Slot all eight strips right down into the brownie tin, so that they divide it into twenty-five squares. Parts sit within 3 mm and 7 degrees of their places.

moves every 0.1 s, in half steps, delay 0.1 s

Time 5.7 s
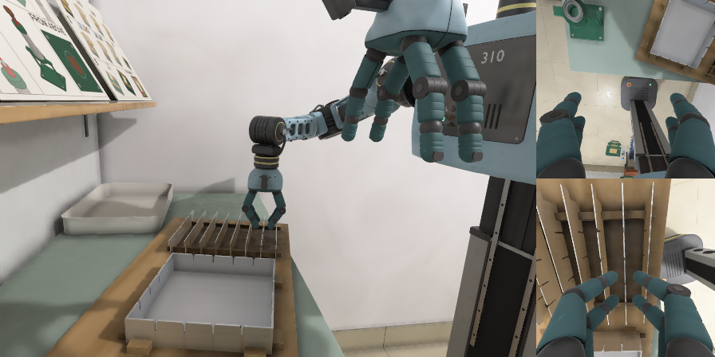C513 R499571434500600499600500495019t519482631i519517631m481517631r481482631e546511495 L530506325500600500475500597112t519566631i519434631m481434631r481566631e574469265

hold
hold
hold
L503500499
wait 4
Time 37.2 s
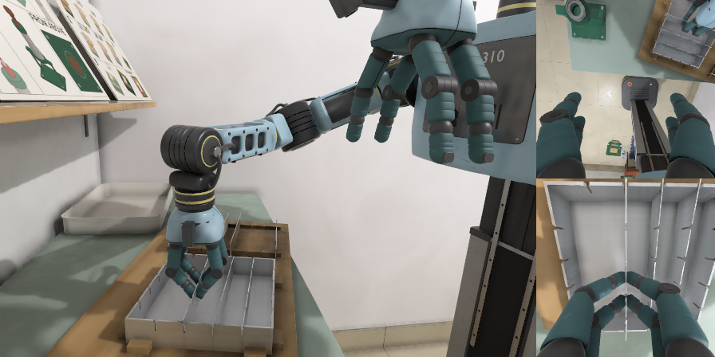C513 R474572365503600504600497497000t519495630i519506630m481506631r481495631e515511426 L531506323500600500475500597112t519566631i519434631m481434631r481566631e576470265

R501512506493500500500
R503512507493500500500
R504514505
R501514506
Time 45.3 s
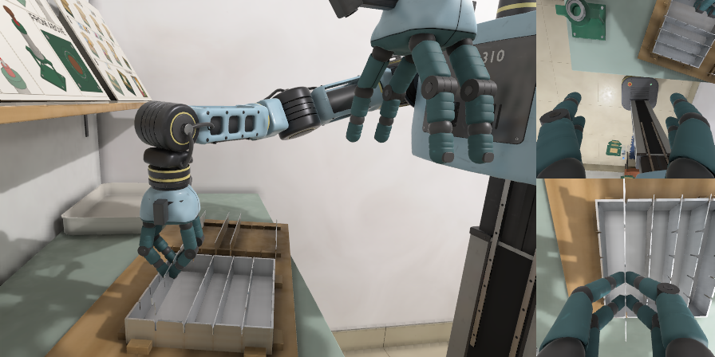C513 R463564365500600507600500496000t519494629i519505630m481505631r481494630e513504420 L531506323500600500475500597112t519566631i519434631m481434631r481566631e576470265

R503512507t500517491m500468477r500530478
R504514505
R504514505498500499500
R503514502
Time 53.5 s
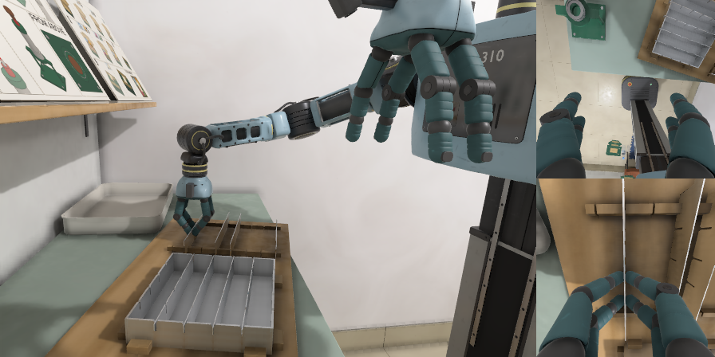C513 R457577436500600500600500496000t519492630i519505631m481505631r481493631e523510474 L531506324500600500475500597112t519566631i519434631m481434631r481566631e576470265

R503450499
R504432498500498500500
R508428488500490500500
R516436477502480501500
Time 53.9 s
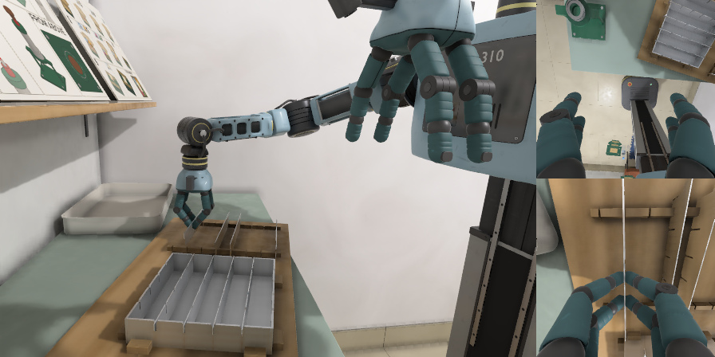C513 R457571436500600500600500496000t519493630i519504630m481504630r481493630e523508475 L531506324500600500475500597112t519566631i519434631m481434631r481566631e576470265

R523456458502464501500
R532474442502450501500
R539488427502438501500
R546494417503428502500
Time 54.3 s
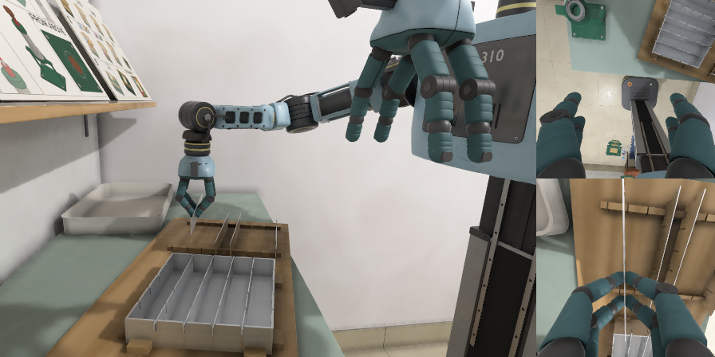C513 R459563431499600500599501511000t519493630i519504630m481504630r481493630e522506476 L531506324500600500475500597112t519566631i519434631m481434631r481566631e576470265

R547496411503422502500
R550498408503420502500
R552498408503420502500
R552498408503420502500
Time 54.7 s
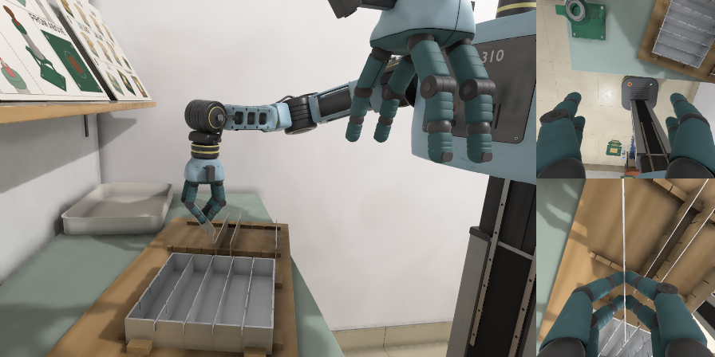C513 R466563418497600502587502549000t519493630i519504630m481504630r481493630e521507473 L531506324500600500475500597112t519566631i519434631m481434631r481566631e576470265

R552498408502420501500
R551498409502420501500
R550498408501420503500
R549498410501420503500
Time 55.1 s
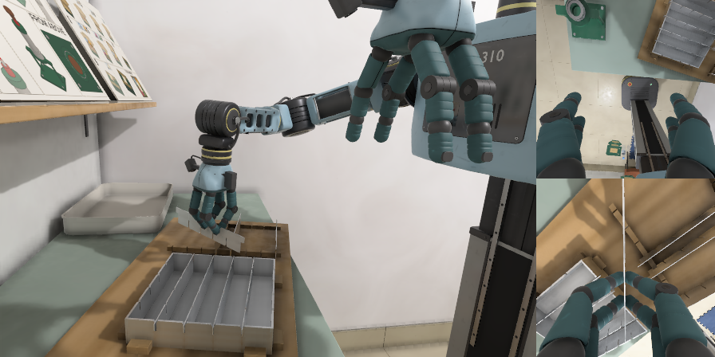C513 R474563404496600502559501581000t519493630i519504630m481504630r481493630e518508467 L531506324500600500475500597112t519566631i519434631m481434631r481566631e576470265

R547498416501426503500
R544498424502432501500
R536500440502446501500
R528502454502458501500
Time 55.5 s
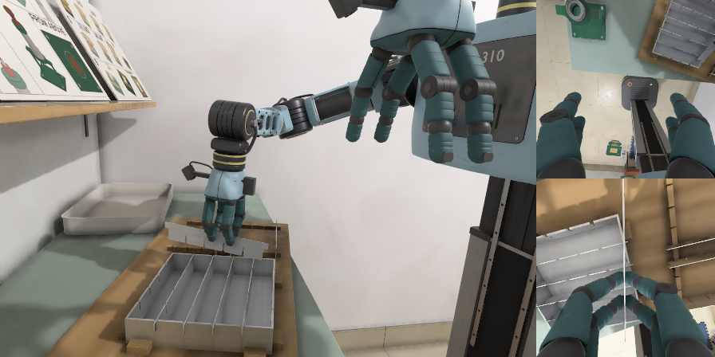C513 R480563390494600501523501597000t519493630i519504630m481504630r481493630e515509460 L531506324500600500475500597112t519566631i519434631m481434631r481566631e576470265

R516506472
R510508485
hold
R503504499
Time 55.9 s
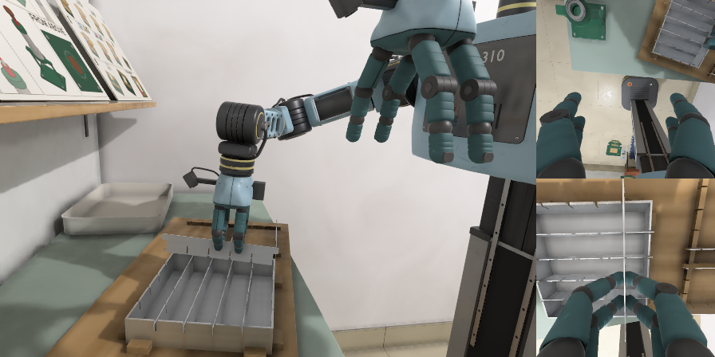C513 R484563384493600500505500600000t519493630i519504630m481504630r481493630e514509456 L531506323500600500475500597112t519566631i519434631m481434631r481566631e576470265

hold
hold
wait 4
R502500504
hold
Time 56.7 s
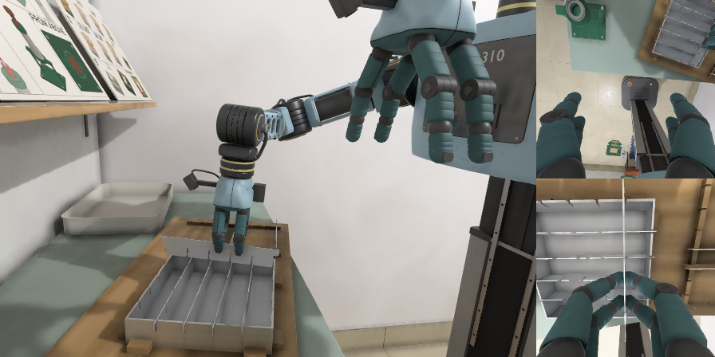C513 R484564384493600500504500600000t519493630i519504630m481504630r481493630e514509456 L531506324500600500475500597112t519566631i519434631m481434631r481566631e576470265

hold
R502498501
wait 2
R502500501
R501506503500498500500
R501510503i500470479m500471480r500530479
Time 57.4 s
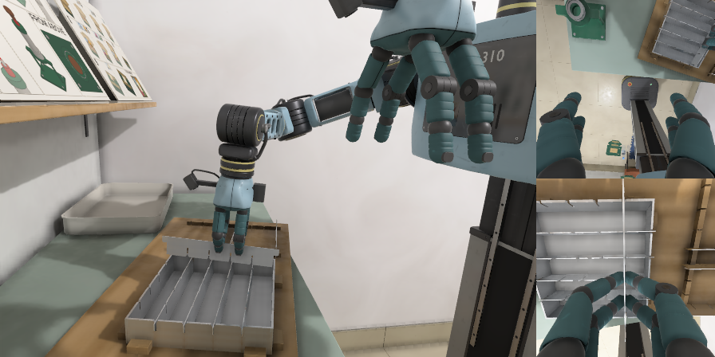C513 R484564384493600500504500600000t519493630i519504630m481504630r481493630e514509456 L531506324500600500475500597112t519566631i519434631m481434631r481566631e576470265

R501514503
R501514503
R502516501
R502516501
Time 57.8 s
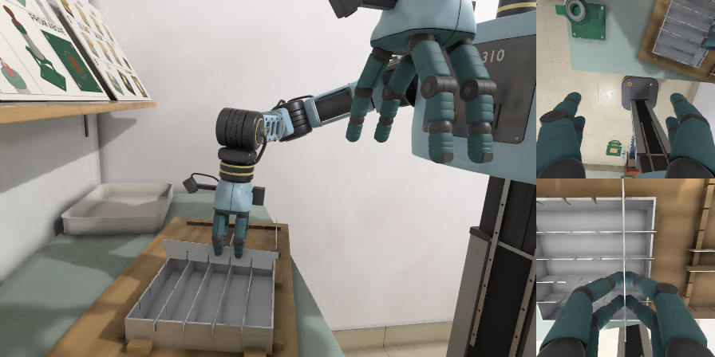C513 R484566385493600500504500600000t519493630i519504630m481504630r481493630e515510456 L531506324500600500475500597112t519566631i519434631m481434631r481566631e576470265

R502516501
R502514501
R502514501
R504512501
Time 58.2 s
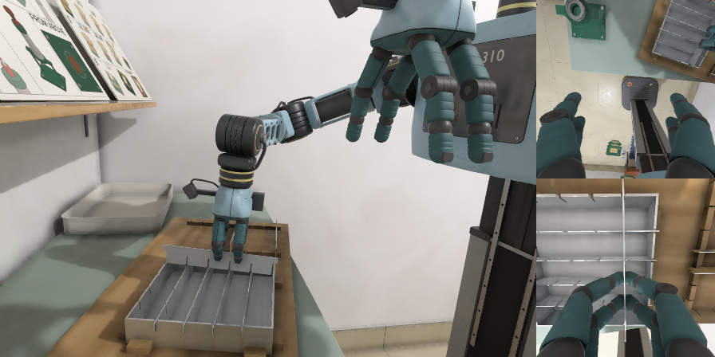C513 R483569385493600500504500600000t519493630i519504630m481504630r481493630e515511456 L531506324500600500475500597112t519566631i519434631m481434631r481566631e576470265

R506512502
R507510500
R507508500
R504508501499500497500
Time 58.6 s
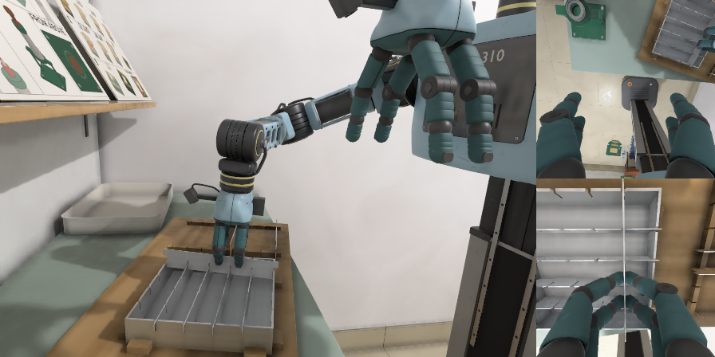C513 R484571385493600500504500600000t519493630i519504630m481504630r481493630e515512456 L531506324500600500475500597112t519566631i519434631m481434631r481566631e576470265

R502510501499500494500
R502512501498500492500
R500512500499500490500
R499512502498500492500
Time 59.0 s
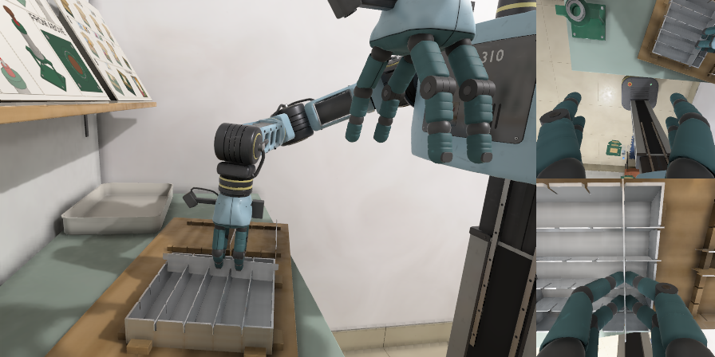C513 R484572385495600500504500600000t519493630i519504630m481504630r481493630e516512456 L531506324500600500475500597112t519566631i519434631m481434631r481566631e576470265

R499512502500500493500
R499512502
R499512502
R502514501
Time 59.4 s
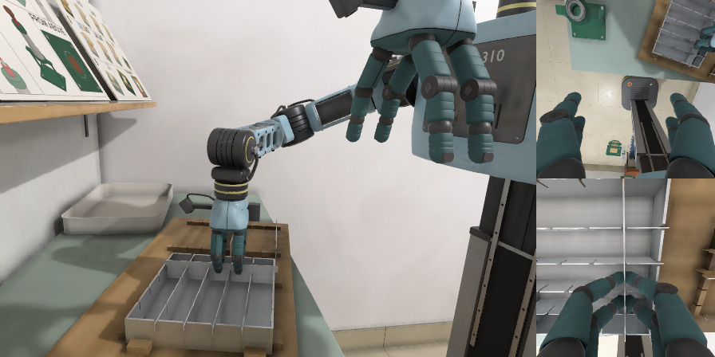C513 R484574385500600500504500600000t519493630i519504630m481504630r481493630e516513454 L531506324500600500475500597112t519566631i519434631m481434631r481566631e576470265

R502514501
R502510501
hold
hold
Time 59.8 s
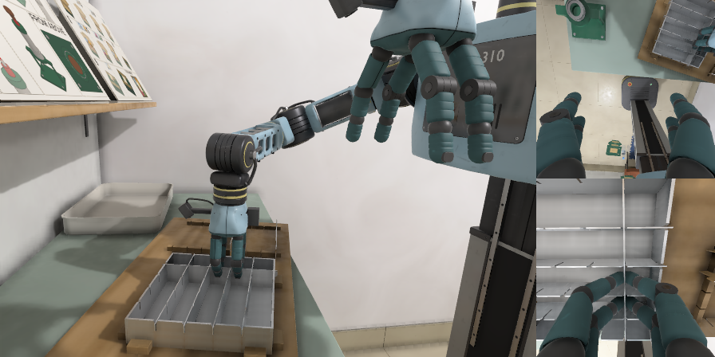C513 R484576385500600500504500600000t519493630i519504630m481504630r481493630e516514454 L531506324500600500475500597112t519566631i519434631m481434631r481566631e576470265

hold
R502502501t500517491i500474483m500474483r500527482
R502498501t500507497i500488494m500489494r500512494
R502492501t500499500i500501500m500501500r500499500
R502484501t500497500i500503500m500503500r500497500
R502466501t500496500i500504500m500504500r500496500
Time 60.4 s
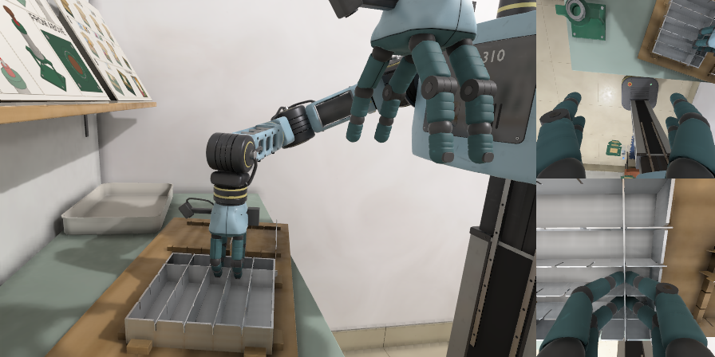C513 R484576385500600500504500600000t519492630i519505631m481505630r481492630e516513454 L531506324500600500475500597112t519566631i519434631m481434631r481566631e576470265

R502450504500502500500t500490500i500512500m500512500r500491500
R499448512500510500500
R498458525500520500500t500495500i500508500m500508500
R494474542500536500500t500499500
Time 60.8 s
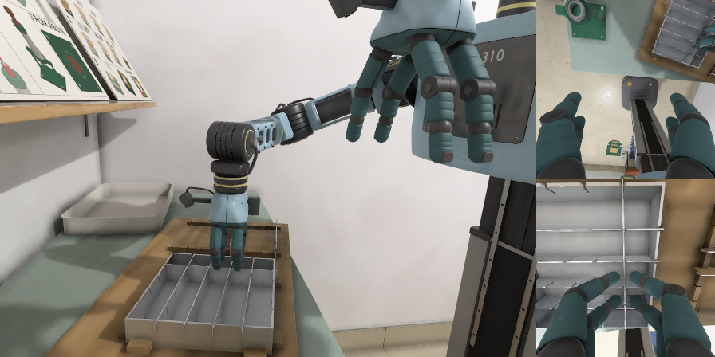C513 R484570385500600500505500600015t519483630i519515631m481515631r481485631e515511455 L531506324500600500475500597112t519566631i519434631m481434631r481566631e576470265

R490486558500550500500t500500501
R487494573500564500500
R486498582500572500500
R484498588500578500500
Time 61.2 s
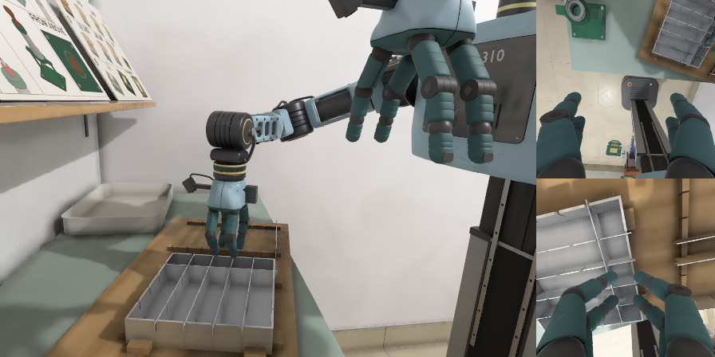C513 R482567392500600499527501596020t519482631i519518631m481518631r481482631e516510461 L531506324500600500475500597112t519566631i519434631m481434631r481566631e576470265

R485498591500580500500
R484500593501580498500
R485498591501580498500
R485500591501580498500
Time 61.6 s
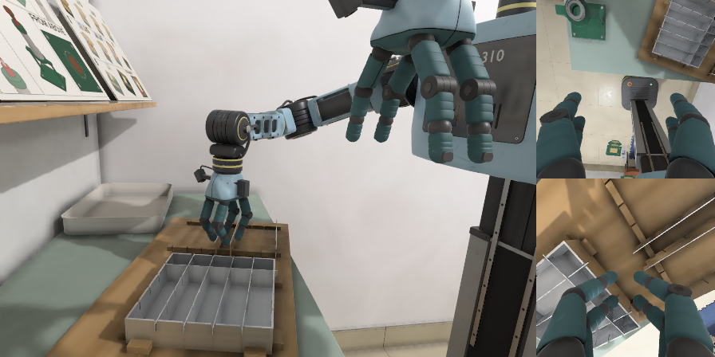C513 R479567406500600499564501577020t519482631i519518631m481518631r481482631e521510471 L531506324500600500475500597112t519566631i519434631m481434631r481566631e576470265

R485498591502580501500
R485500591502580501500
R485498591502578501500
R486498585502574501500
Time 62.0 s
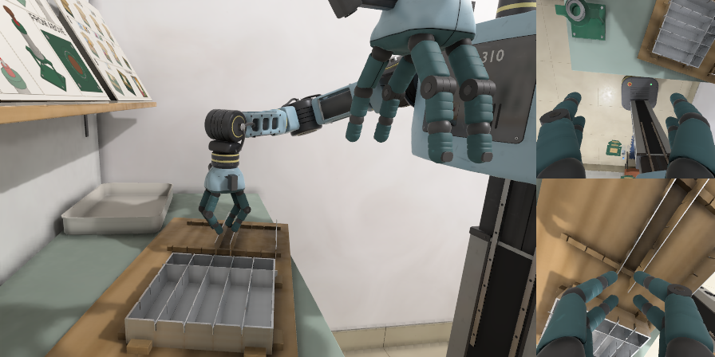C513 R477567420500600499590500543020t519482631i519518631m481518631r481482631e525508479 L531506324500600500475500597112t519566631i519434631m481434631r481566631e576470265

R488500576500568500500
R490512561500554500500
R493522546500542500500
R495526528
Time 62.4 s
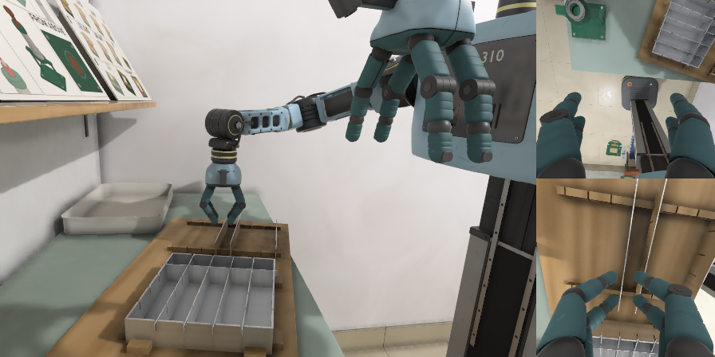C513 R474568432500600499600500507020t519482631i519518631m481518631r481482631e530506485 L531506324500600500475500597112t519566631i519434631m481434631r481566631e576470265

R499522516
R501514506
hold
hold
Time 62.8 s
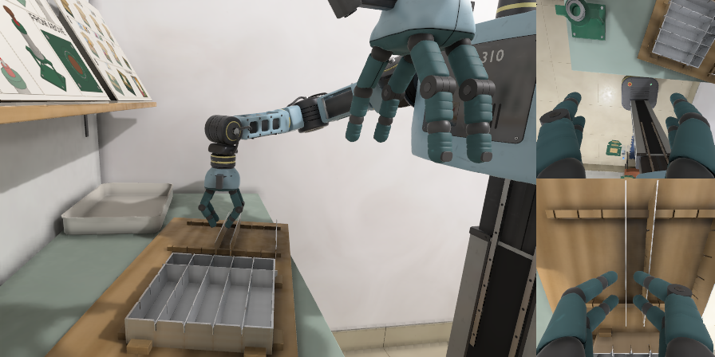C513 R474571436500600500600500497020t519482631i519518631m481518631r481482631e531506486 L531506324500600500475500597112t519566631i519434631m481434631r481566631e576470265

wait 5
R501498498
hold
hold
hold
R503514499t500505500i500496500m500496500r500504500
R503528499500502500500
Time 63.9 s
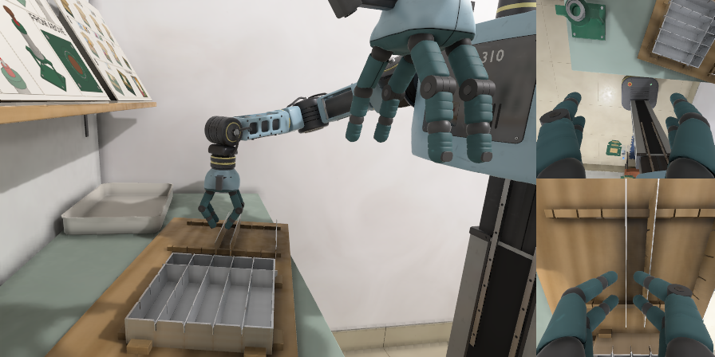C513 R474572435500600500600500497020t519482631i519518631m481518631r481482631e531507486 L531506324500600500475500597112t519566631i519434631m481434631r481566631e576470265

R503534499t500505500i500496501
R503528499t500505500i500496501m500496501r500504501
R503518499t500505500i500495500m500496501
Rt500505499i500494499m500496500r500504500
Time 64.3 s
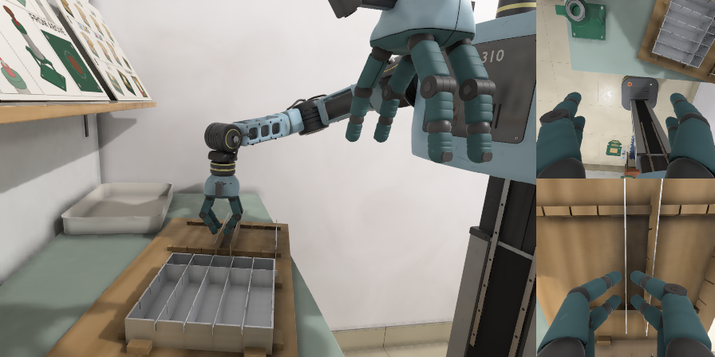C513 R474576435500600500600500496009t519488631i519514632m481514631r481486631e531508485 L531506324500600500475500597112t519566631i519434631m481434631r481566631e576470265

Rt500505500i500494500m500494500r500505500
Rt500504500i500495500m500494500r500506500
Rt500501500i500497500m500495500r500505500
Rt500504498i500494497m500494497r500505497
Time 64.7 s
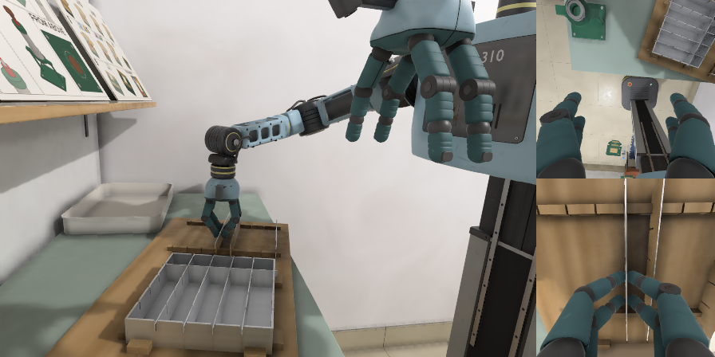C513 R474577435500600500600500496000t519493631i519508632m481509631r481491631e531508485 L531506324500600500475500597112t519566631i519434631m481434631r481566631e576470265

Rt500513493i500481489m500482490r500517490
Rt500520488i500471481m500472481r500527482
R503488499t500522486i500468478m500470478r500530479
R503472499t500521487m500470479r500529480
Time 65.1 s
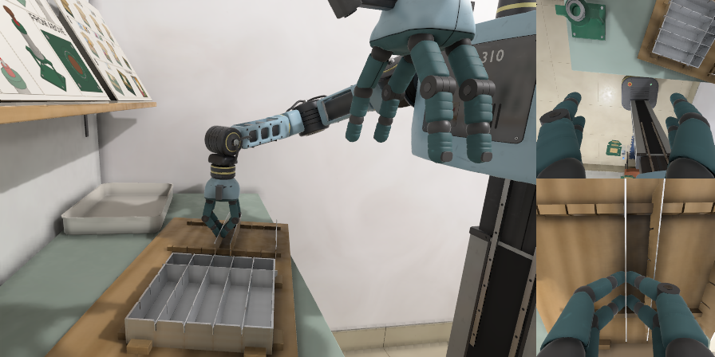C513 R474577435500600500600500496000t519495631i519506631m481506631r481494630e531509485 L531506324500600500475500597112t519566631i519434631m481434631r481566631e576470265

R503450499
R502432497500498500500
R504428486503490499500
R506436473503480499500
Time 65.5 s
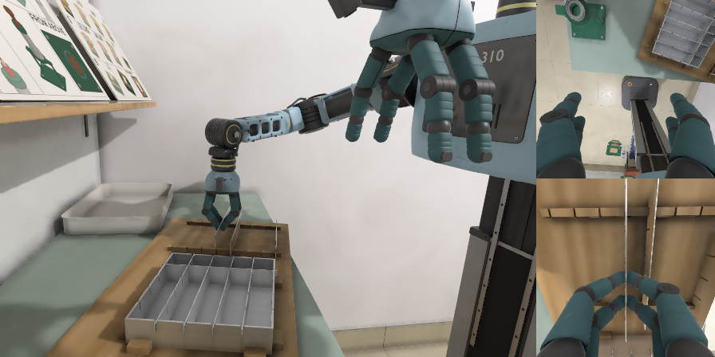C513 R474571435499600500600501496000t519495630i519506630m481506630r481495630e531507486 L531506324500600500475500597112t519566631i519434631m481434631r481566631e576470265

R509456451502464501500
R512474431502450501500
R515488414502436501500
R517494403503428502500
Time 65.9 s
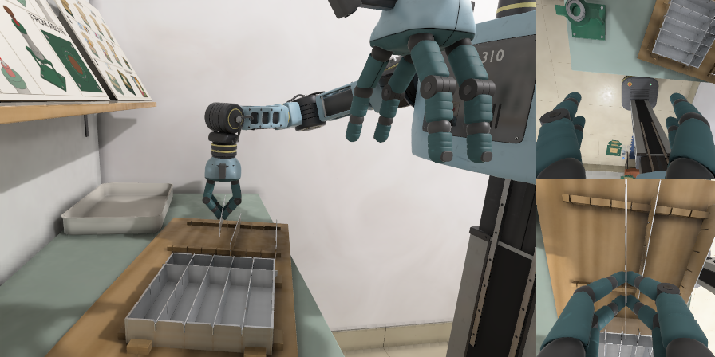C513 R475564429499600501599501511000t519495630i519506630m481506630r481495630e528506484 L531506324500600500475500597112t519566631i519434631m481434631r481566631e576470265

R520498395503424502500
R519498392502422504500
R520498391502420504500
R520498391501420503500
